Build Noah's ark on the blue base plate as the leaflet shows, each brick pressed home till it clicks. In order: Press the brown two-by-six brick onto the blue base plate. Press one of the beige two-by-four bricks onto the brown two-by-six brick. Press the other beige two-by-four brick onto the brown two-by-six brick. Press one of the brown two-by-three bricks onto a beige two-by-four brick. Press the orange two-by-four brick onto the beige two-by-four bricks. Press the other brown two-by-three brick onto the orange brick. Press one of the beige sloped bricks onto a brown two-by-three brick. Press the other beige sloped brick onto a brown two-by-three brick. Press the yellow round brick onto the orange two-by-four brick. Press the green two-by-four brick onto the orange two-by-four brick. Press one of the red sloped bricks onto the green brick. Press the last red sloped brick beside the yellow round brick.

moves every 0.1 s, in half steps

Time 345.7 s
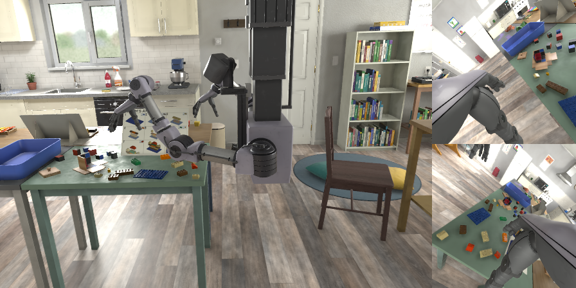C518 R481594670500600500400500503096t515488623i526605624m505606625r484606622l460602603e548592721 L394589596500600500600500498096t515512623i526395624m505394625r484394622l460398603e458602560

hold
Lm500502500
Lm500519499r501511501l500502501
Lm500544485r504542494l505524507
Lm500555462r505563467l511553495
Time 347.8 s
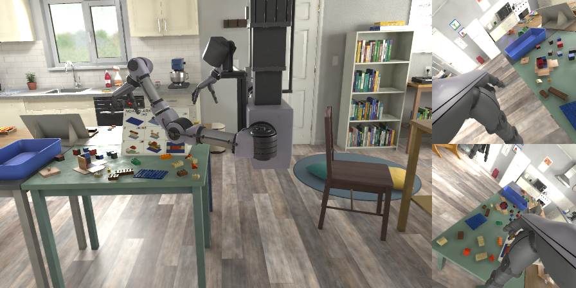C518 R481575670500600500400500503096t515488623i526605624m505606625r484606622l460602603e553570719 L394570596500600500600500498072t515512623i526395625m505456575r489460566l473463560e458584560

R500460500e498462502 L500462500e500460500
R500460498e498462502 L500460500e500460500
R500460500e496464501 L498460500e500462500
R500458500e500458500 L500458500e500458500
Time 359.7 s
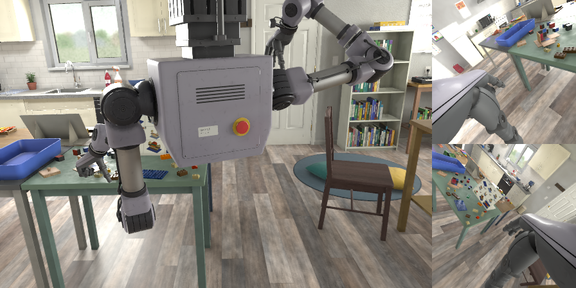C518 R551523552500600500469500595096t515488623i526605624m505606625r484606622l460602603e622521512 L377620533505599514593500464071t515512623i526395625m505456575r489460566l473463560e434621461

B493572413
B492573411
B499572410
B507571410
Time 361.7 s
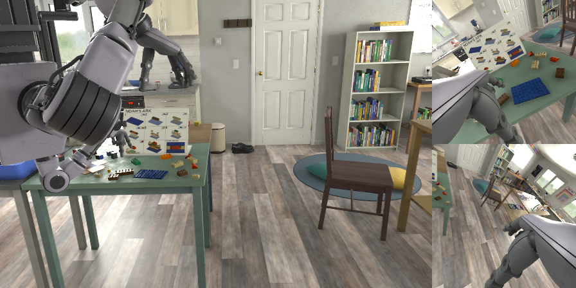C518 R463524453500600500579500562096t515488623i526605624m505606625r484606622l460602603e445521372 L385620609515599500499500400071t515512623i526395625m505456575r489460566l473463560e337621534

B494552437
B494550440
B494547442
B494544445
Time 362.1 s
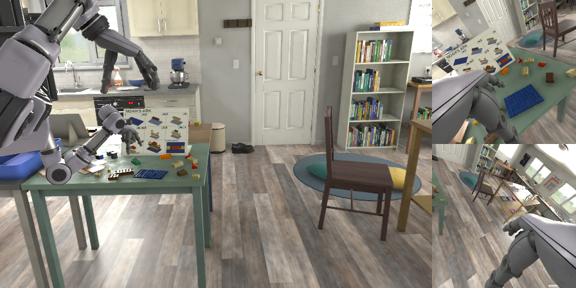C518 R440524449500600500589500545096t515488623i526605624m505606625r484606622l460602603e409521373 L395620618514599497479500402071t515512623i526395625m505456575r489460566l473463560e332621552

B494542448
B494539452
B495537455
B495533459
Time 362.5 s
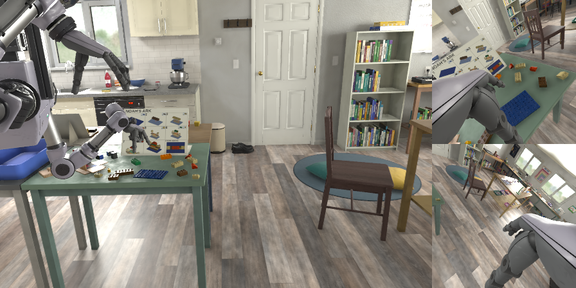C518 R423524449500600500595500532096t515488623i526605624m505606625r484606622l460602603e381521378 L402620623514599495465500406071t515512623i526395625m505456575r489460566l473463560e331621567

B496531462
B496527466
B496524470
B496521474
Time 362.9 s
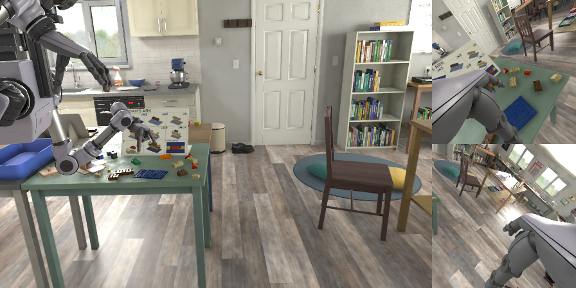C518 R411524451500600500598500522096t515488623i526605624m505606625r484606622l460602603e361521384 L408620625513599494456500410071t515512623i526395625m505456575r489460566l473463560e331621577

B497518478
B498515482
B498512486
B499508490
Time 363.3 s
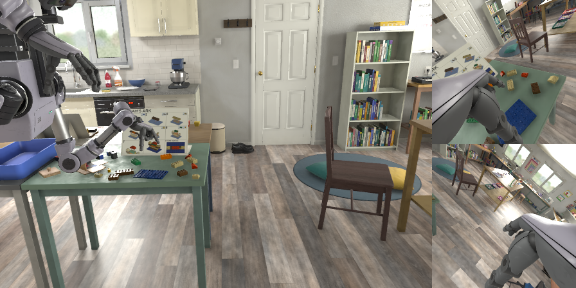C518 R405524452500600500599500517096t515488623i526605624m505606625r484606622l460602603e351521389 L411620627513599493452500413071t515512623i526395625m505456575r489460566l473463560e332621583

B499505494
hold
hold
hold
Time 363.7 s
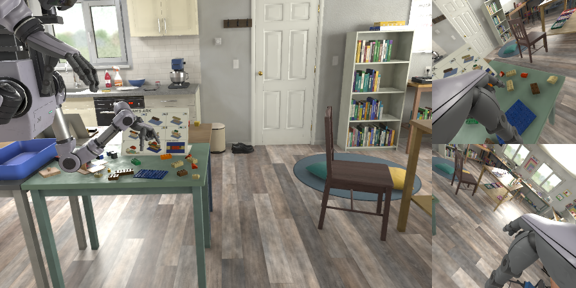C518 R404524452500600500599500517096t515488623i526605624m505606625r484606622l460602603e349521390 L411620627513599493451500413071t515512623i526395625m505456575r489460566l473463560e332621584

hold
L498500502500498500500
L487502504500492500500t500497501i500504501
L472504510498484500500t500493501i499507501
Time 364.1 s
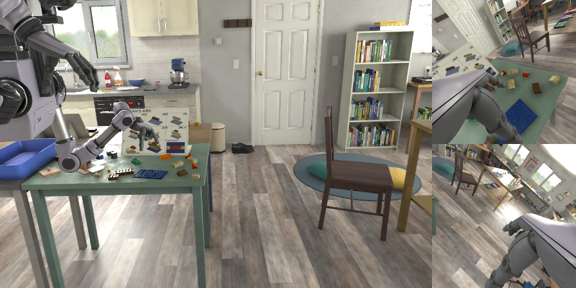C518 R404524452500600500599500517096t515488623i526605624m505606625r484606622l460602603e349521390 L409620627514599493454500411069t515511623i526398625m505456575r489460566l473463560e331621584

L459506515498476500500t500490501i499510501
L448508520498468498500t500489500i499510500
L444512521498464498500t500490500i499510500
L438518522498462500500t500489500i499510500
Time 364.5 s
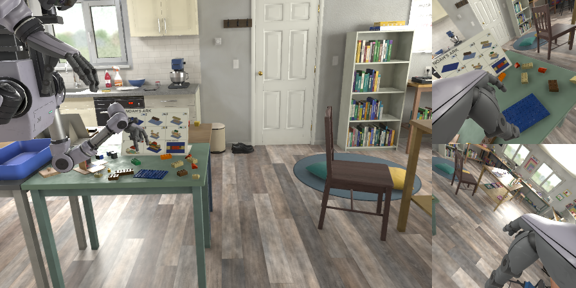C518 R404524452500600500599500517096t515488623i526605624m505606625r484606622l460602603e349521390 L398622632516599495477499403049t515497624i524411626m505456575r489460566l473463560e323621587

L437520524498462500500t500493500i499510500
L438522522498462498500t500494500i500504500
L439526522498462498500t500495500i500504500
L438530522498460498500
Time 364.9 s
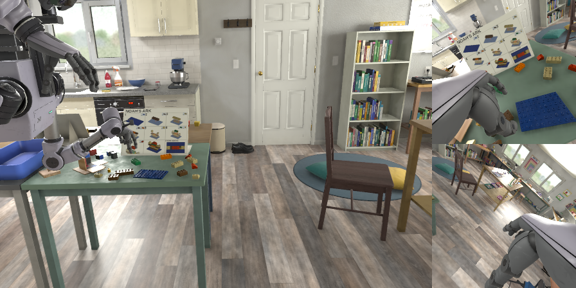C518 R404524452500600500599500517096t515488623i526605624m505606625r484606622l460602603e349521390 L387627636519598498501498400038t515490624i524417626m505456575r489460566l473463560e310620592

L437534524498462498500t500501500i500501500
L438536522498462498500t500492500i499509499m500500498r500500498l500500499
L444536521500464500500t500501500i500501500m500500499r500500499l500500499
L455532517500470500500t500499500i500502500
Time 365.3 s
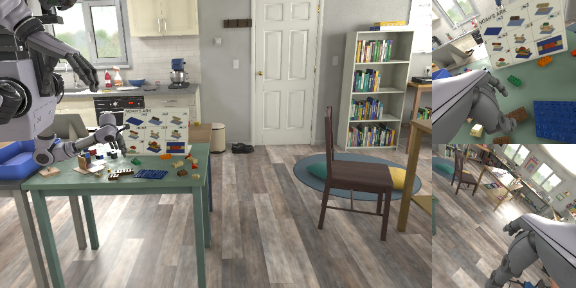C518 R404524452500600500599500517096t515488623i526605624m505606625r484606622l460602603e349521390 L372635641520598504532497405032t515487624i523423626m505456573r489460565l473463559e297617598

L465526512500478498500i501496500m500500501r500500501l500500501
L476518508500484498500l500500501
L487508504
hold
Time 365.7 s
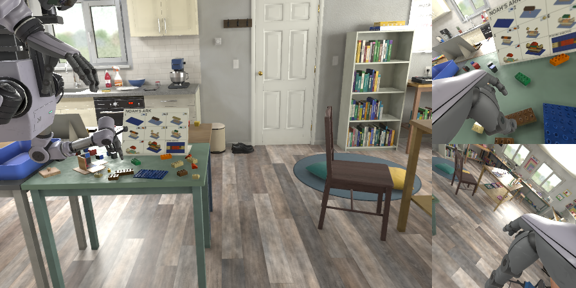C518 R404524452500600500599500517096t515488623i526605624m505606625r484606622l460602603e349521390 L368638643521598506540497409034t515488624i523420625m505456574r489460566l473463560e291614601

L500500500
hold
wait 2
L500504500501500494500
L498510500502500486500
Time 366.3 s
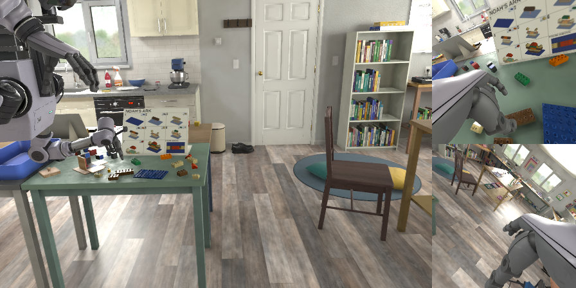C518 R404524452500600500599500517096t515488623i526605624m505606625r484606622l460602603e349521390 L368639643524597506540496409034t515488624i524420625m505456574r489460566l473463560e291614601

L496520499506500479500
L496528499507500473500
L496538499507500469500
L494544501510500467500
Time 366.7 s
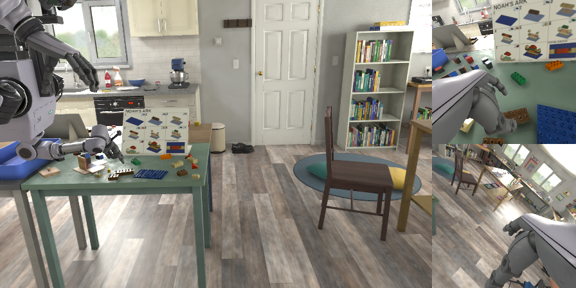C518 R404524452500600500599500517096t515488623i526605624m505606625r484606622l460602603e349521390 L368645643542590511539493408034t515488624i524420625m505456574r489460566l473463560e280609598

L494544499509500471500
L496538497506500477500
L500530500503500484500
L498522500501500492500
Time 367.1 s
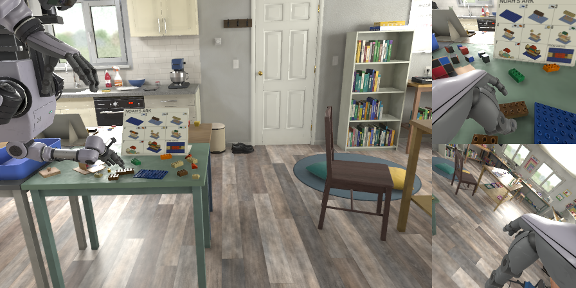C518 R404524452500600500599500517096t515488623i526605624m505606625r484606622l460602603e349521390 L368652643554583514538491408034t515488624i524420625m505456574r489460566l473463560e273605594

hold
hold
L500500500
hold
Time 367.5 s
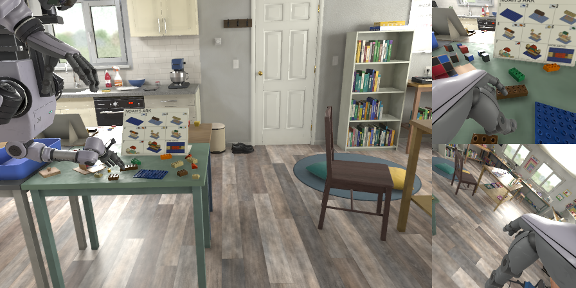C518 R404524452500600500599500517096t515488623i526605624m505606625r484606622l460602603e349521390 L368653643555582514538490408034t515488624i524420625m505456574r489460566l473463560e272605594

L501500504
L504498523
L505496543
L507496558
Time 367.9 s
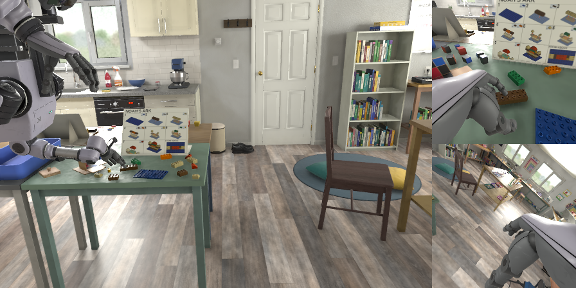C518 R404524452500600500599500517096t515488623i526605624m505606625r484606622l460602603e349521390 L369653649555582514538490408034t515488624i524420625m505456574r489460566l473463560e272604601

L508498562
L507500554
L504502539
L501504518
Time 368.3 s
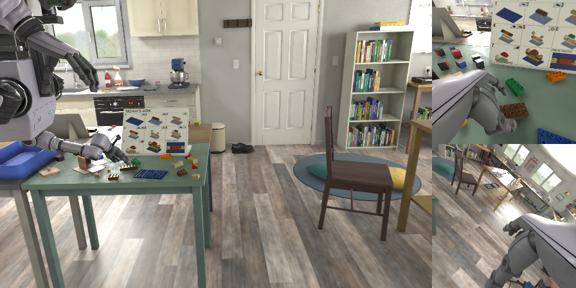C518 R404524452500600500599500517096t515488623i526605624m505606625r484606622l460602603e349521390 L370653659555582514538490408034t515488624i524420625m505456574r489460566l473463560e273598618

hold
hold
hold
L500512500t500498500i500502500
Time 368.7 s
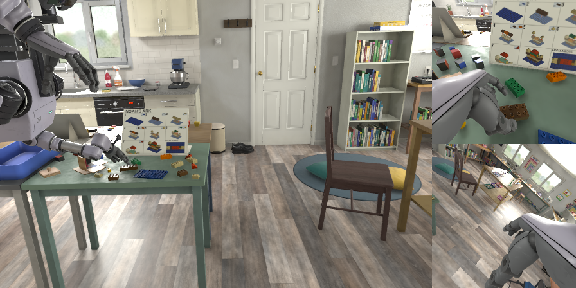C518 R404524452500600500599500517096t515488623i526605624m505606625r484606622l460602603e349521390 L370653659555582514538490408034t515488624i524420625m505456574r489460566l473463560e273598619

L500526500t500495500i500505500
L500532500
L500528500t500496500i500505500
L500520500t500496500i500504500
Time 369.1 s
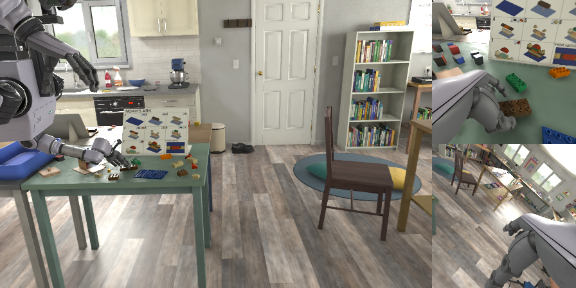C518 R404524452500600500599500517096t515488623i526605624m505606625r484606622l460602603e349521390 L370660659555582514538490408027t515483624i523425625m505456574r489460566l473463560e275601615

L500512500i500505500
Lt500496500i500504500
L500502500t500496500i500504500
Lt500496500i500504500
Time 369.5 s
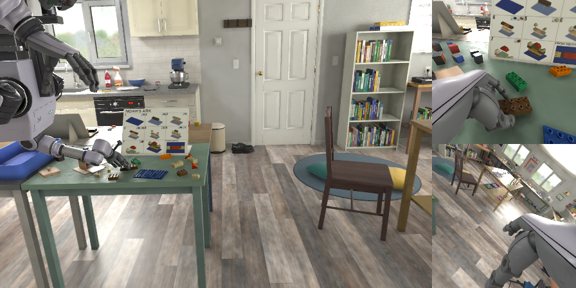C518 R404524452500600500599500517096t515488623i526605624m505606625r484606622l460602603e349521390 L370661659555582514538490408020t515478625i522431625m505456574r489460566l473463560e275602614

Lt500496500i500504500
Lt500495500i500504500
Lt499500500i500504500
Lt500497499i500503499l500500499
Lt500492498i499507498m500500498r500500498l500500498
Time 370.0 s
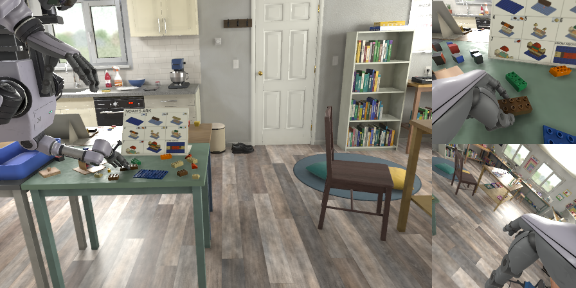C518 R404524452500600500599500517096t515488623i526605624m505606625r484606622l460602603e349521390 L370661659555582514538490408017t515477625i522434626m505456574r489460566l473463560e275602614

L500498500t501487497i499510497m500500497r500500497l500500497
L502486498500502500500m500500497
L509474495500504500500t501488498i499511497m500500497r500500497l500500497
L524464488500510500500t502488498m500500497r500500497
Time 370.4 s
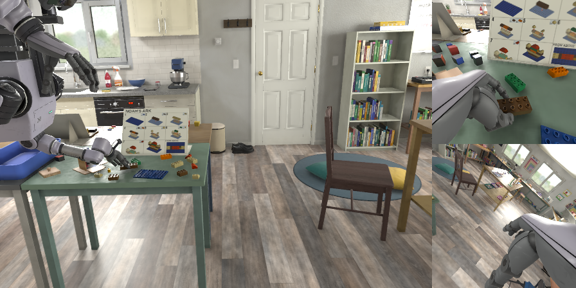C518 R404524452500600500599500517096t515488623i526605624m505606625r484606622l460602603e349521390 L371658659555582514537490408015t514475624i522434625m505456571r489460563l473463556e275601615

L542462477500516500500m500500497l500500498
L561466465500524500500m500500497r500500497l500500498
L579474454500530500500
L587484450500534498500m500500497r500499497l500499498
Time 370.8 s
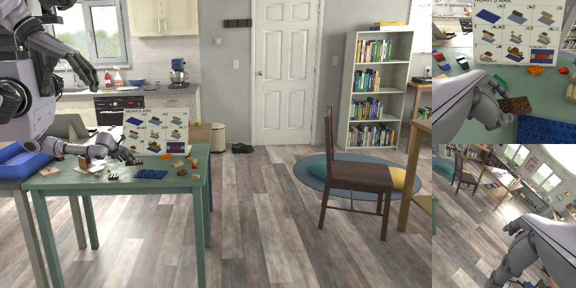C518 R404524452500600500599500517096t515488623i526605624m505606625r484606622l460602603e349521390 L383651652557582504521490403015t514475624i522434625m505456567r489460559l473463554e281606611

L590494448500536498500
L581506455500534500500m500500497r500499498l500499498
L571516461500528500500
L549522472500520500500
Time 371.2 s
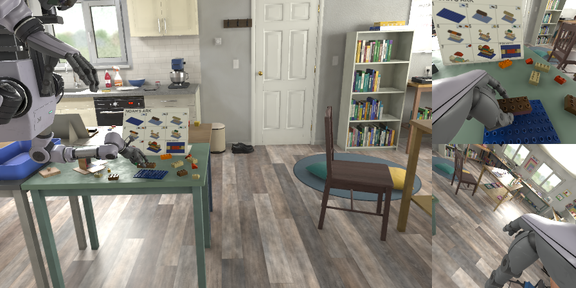C518 R404524452500600500599500517096t515488623i526605624m505606625r484606622l460602603e349521390 L400652641556582491498491400015t514475624i522434625m505456564r488458557l473461552e293615600

L530524481500514500500m500499499r500499499l500499499
L513520492
L504516499
L500508500
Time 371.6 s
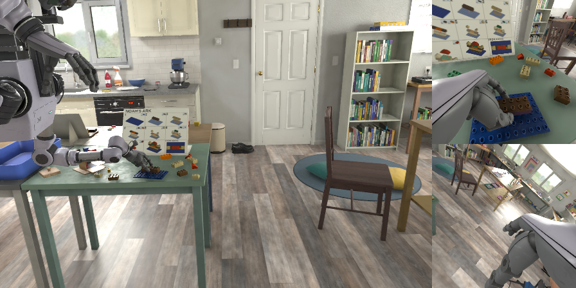C518 R404524452500600500599500517096t515488623i526605624m505606625r484606622l460602603e349521390 L405656639556582487491491401015t514475624i522434625m505455563r488457556l472461551e297617597

hold
hold
L498502498498498500500t503489498l500499500
L499502496496496501500
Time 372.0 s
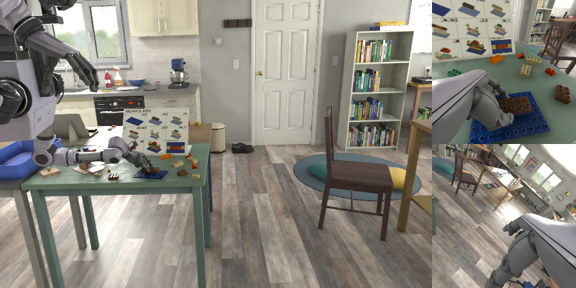C518 R404524452500600500599500517096t515488623i526605624m505606625r484606622l460602603e349521390 L404657638556582487492490401015t515475624i522434625m505455563r488457556l472460551e297617597

L501504496
L502506498
L500510500500498500500
L500510500
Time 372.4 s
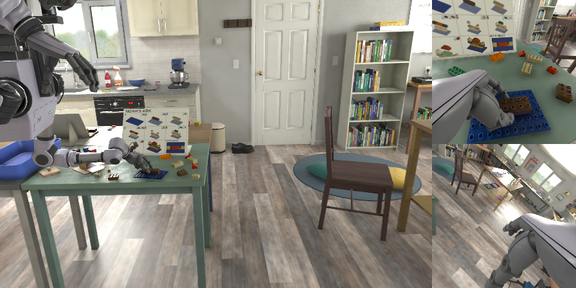C518 R404524452500600500599500517096t515488623i526605624m505606625r484606622l460602603e349521390 L405658638556582487494489401015t515475625i522434625m505455563r488457556l472460551e298617596

L500506500500500500500
hold
hold
L500504502500502502500
L499504504500506502500
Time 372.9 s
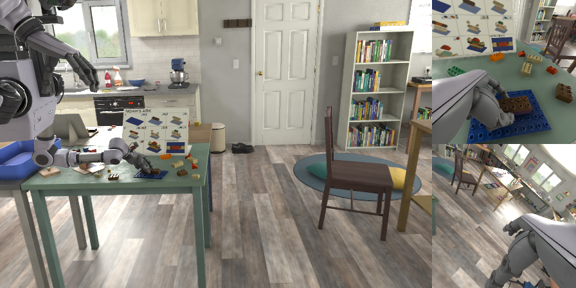C518 R404524452500600500599500517096t515488623i526605624m505606625r484606622l460602603e349521390 L405658638555582487493489401015t516475625i522434625m505455563r488457556l472460551e298617596

hold
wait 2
L498504498
hold
hold
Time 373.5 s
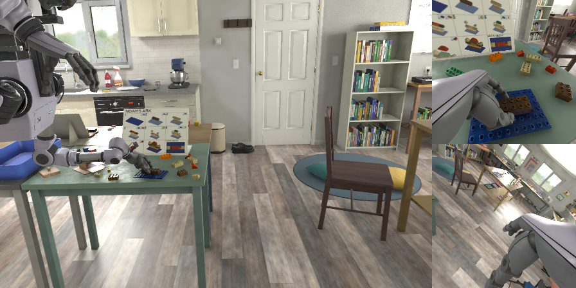C518 R404524452500600500599500517096t515488623i526605624m505606625r484606622l460602603e349521390 L405658638555582486491489401015t516475625i522434625m505455563r488457556l472460551e297617597

hold
L499508496498498500500t502479494i498520493m500500501r500500501l500500501
L497514495498496500500t504466487i498531485
L495520495498496502500t504462484i497536482
L495524495496498501500t505462483i497536481m500500499
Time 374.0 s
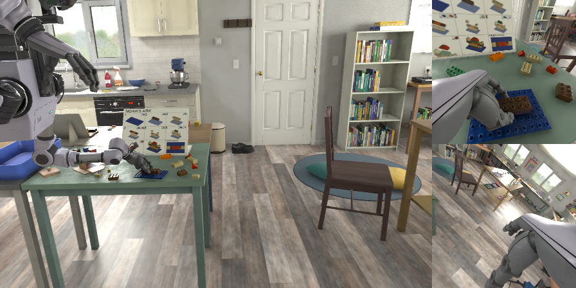C518 R405524452500600500599500517096t515488623i526605624m505606625r484606622l460602603e349521390 L405659638556582486493488401014t515474624i522435625m505455564r488458557l472460552e297617596

L493528493r500500499l500500499
L493532493495500503500t504462483
L491538490
L492542488493500503500
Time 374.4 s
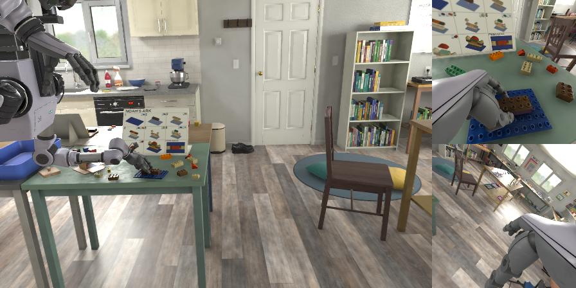C518 R405524453500600500599500517096t515488623i526605624m505606625r484606622l460602603e349521390 L405659638556582485492488401014t515475624i522436625m505455563r488458556l472460551e297617596

L492542488
L492538488493498503500
L493522491498498502500
L497506495502498500500
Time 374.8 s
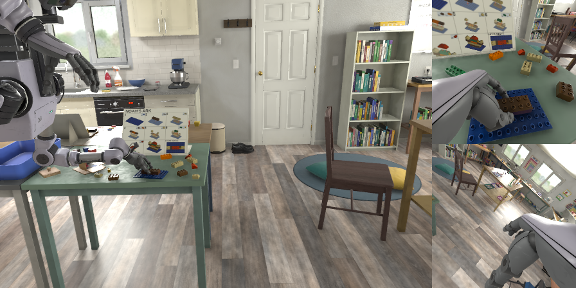C518 R405524453500600500599500517096t515488623i526605624m505606625r484606622l460602603e349521390 L405659638555582485492487401014t515474624i522435625m505455563r488458556l472460551e297617596

L498502498
hold
hold
L498504498
hold
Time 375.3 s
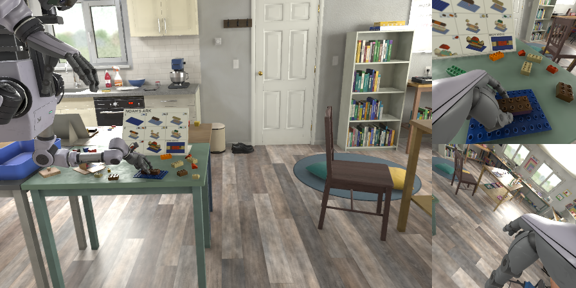C518 R404524452500600500599500517096t515488623i526605624m505606625r484606622l460602603e349521390 L405659638555582486493488401014t514474624i522436625m505455563r488458556l472460551e298617596

L496508497500498500500
L496514497498496500500
L497518495
L495522495498498502500
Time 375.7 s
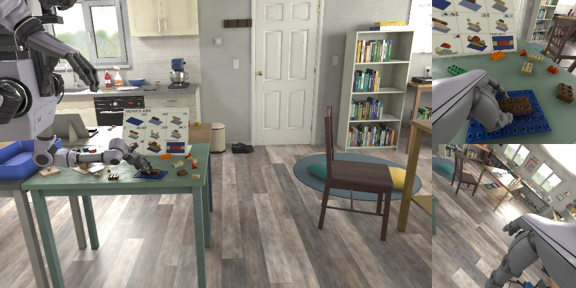C518 R404524452500600500599500517096t515488623i526605624m505606625r484606622l460602603e349521390 L405659638556582486494487401014t513474624i522436625m505455563r488457556l472460551e298617595

L495526495497500504500
L495532493495500503500
L493536491
L493540491495498503500
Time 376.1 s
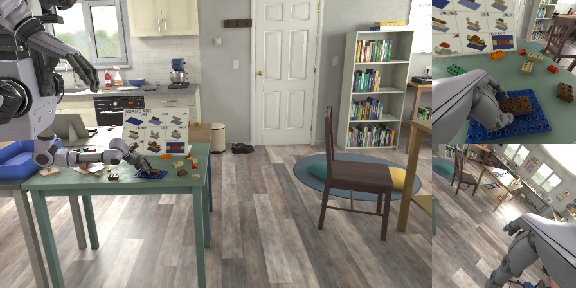C518 R405524453500600500599500517096t515488623i526605624m505606625r484606622l460602603e349521390 L404659638556582486494487401014t514475624i522436625m505455563r488458555l472460551e297617596

L492544488
L492548488493498503500
hold
L492544488
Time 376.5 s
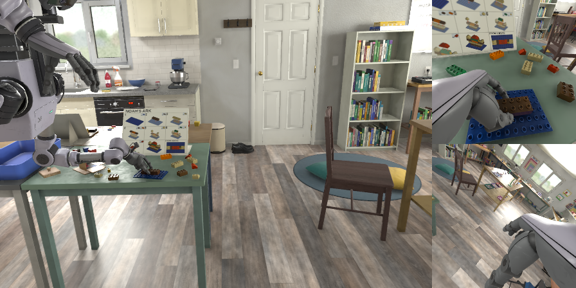C518 R405524453500600500599500517096t515488623i526605624m505606625r484606622l460602603e349521390 L405660638555582485494486401014t514476624i522437624m505455563r488458555l472460551e298617596

L493526491498496500500
L497508495502496498500
L499504496502498498500
hold
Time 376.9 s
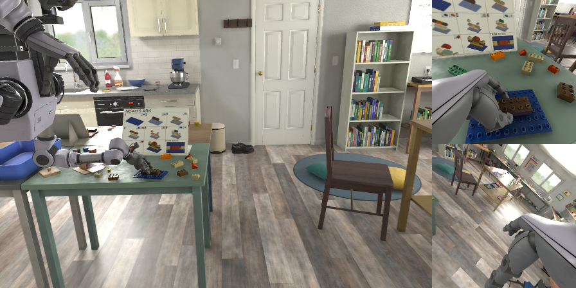C518 R404524452500600500599500516096t515488623i526605624m505606625r484606622l460602603e349521390 L404659638555583487495488401014t513475624i522436625m505455563r488458556l472460551e298618595

hold
L498504500t505470489i498527488
Lt501489498i499510497
Lt500501500i500499500
hold
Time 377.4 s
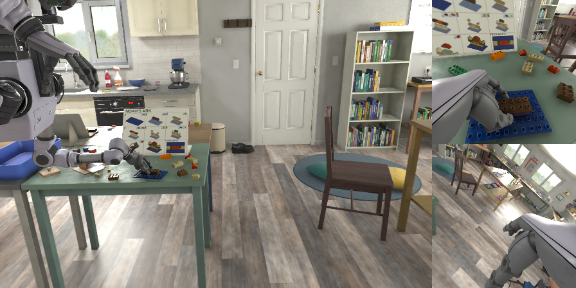C518 R404524452500600500599500517096t515488623i526605624m505606625r484606622l460602603e349521390 L404659638555582487495488401016t513476624i522435625m505455563r488458556l472460551e298617595

L500500500504506499500
L500496502507510497500t500500499i500500499
Lt500502500i500498500
L500496502t501506500i501493500m500501503r500501502l500501502
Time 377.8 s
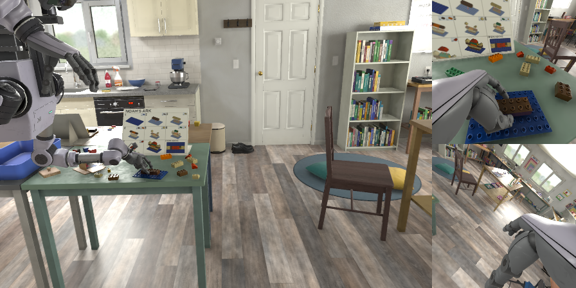C518 R404524452500600500599500517096t515488623i526605624m505606625r484606622l460602603e349521390 L404659638556582487490491401019t513478624i522433625m505455563r488458556l472460551e296617596

Li501492501m500501506r500501506l501502505
Lt501502500i500495500r500500507l501503506
L500502500t501499500i500499500m500500506r500501506l500502505
Li500501500m500500506r500501505l500500504
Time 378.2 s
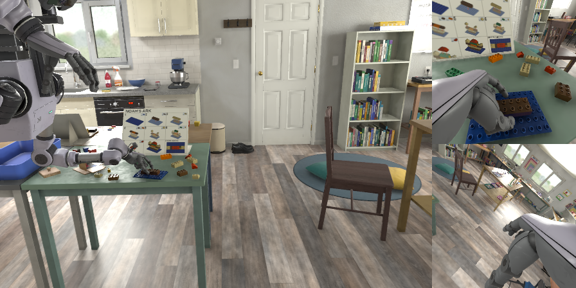C518 R404524452500600500599500517096t515488623i526605624m505606625r484606622l460602603e349521390 L404658638556582487490491401025t514481624i523427625m505456570r489459563l473463557e296617596

hold
Ll500500502
Lt501497500i500502500m500500501
L500502500t501496500i500504500
L500504500t500496500
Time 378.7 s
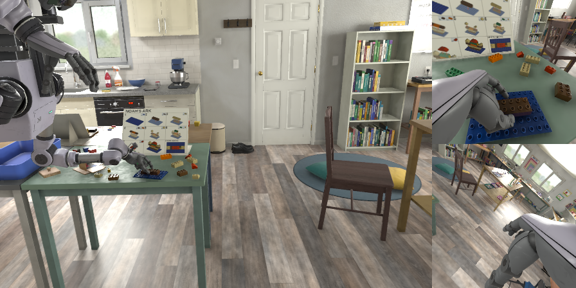C518 R404524452500600500599500517096t515488623i526605624m505606625r484606622l460602603e349521390 L404659638556582487490491401020t515478624i523430625m505456574r489460566l473463560e296617596

Lt500497500i500504500
Lt500497500i500504500
Lt500497500i500504500
Lt500502500i500501500
Lt500497499i500503499
Lt500492499i499507498m500500497r500500498l500500498
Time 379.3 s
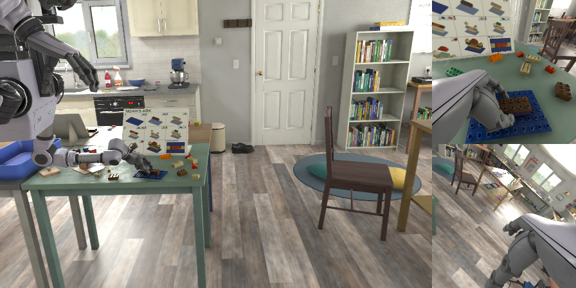C518 R404524452500600500599500517096t515488623i526605624m505606625r484606622l460602603e349521390 L404659638556582487490491401017t515477624i522433625m505456574r489460566l473463560e296617596

Lt501488498i499509498r500500497
Li499509498m500500497l500500497
L500502500t502481495i499518494m500500497r500500497
L498508498498498500500t503469488i497529486m500500497r500500497l500500498
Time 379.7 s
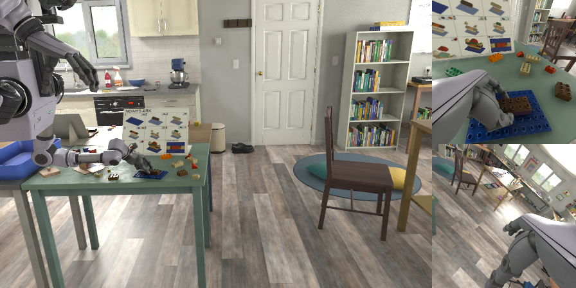C518 R404524452500600500599500517096t515488623i526605624m505606625r484606622l460602603e349521390 L404659638556582487490490401014t515475624i522435625m505456570r489459562l473463556e296617596

L498512498t504464485i497533483m500500497l500500498
L497516495498498502500t505462484i497534482m500500497r500500497l500500498
L495522495496498501500i497534483m500500497l500500498
L495526493m500500497l500499498
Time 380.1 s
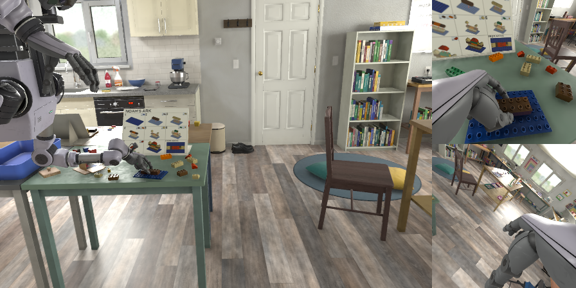C518 R405524453500600500599500517096t515488623i526605624m505606625r484606622l460602603e349521390 L404659638556582487491490401014t514475624i522436625m505456566r488459560l473463554e297617596

L493530493496498501500m500500497r500499497l500499498
L493536491494498501500
L493540491
L492544488491498503500m500499499r500499497l500499499
